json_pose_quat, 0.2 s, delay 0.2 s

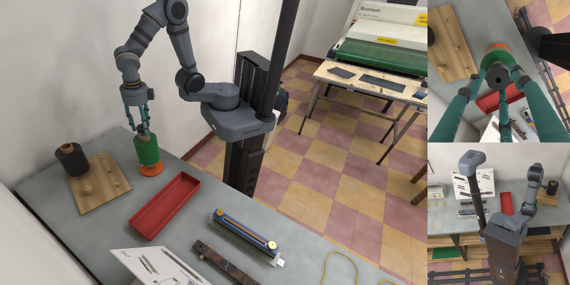R 447 -16 263, 0 0 -100, -75 -66 0, 58. Base. Camera 496 793 847, -33 -68 -66, -91 42 3
{"arm": {"position": [0.447, -0.016, 0.263], "rotation": [0.001, 0.911, -0.413, 0.002], "gripper": 0.058}, "base": [0.000, 0.000, 0.000]}

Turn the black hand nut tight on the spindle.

{"arm": {"gripper": 0.043}}
